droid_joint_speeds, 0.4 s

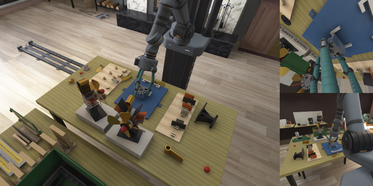R joints -25 38 24 131 -56 -10 139, 621 8 66, 50 1 -87, -87 -2 -50, 78. Torso joints 712. Base. Camera 1176 342 745, -59 -35 -73, -52 85 1

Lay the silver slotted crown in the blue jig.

[-0.14, 0.20, 0.10, -0.05, 0.10, -0.07, -0.14, 0.48, 0.000, 0.000, 0.000, 0.000]
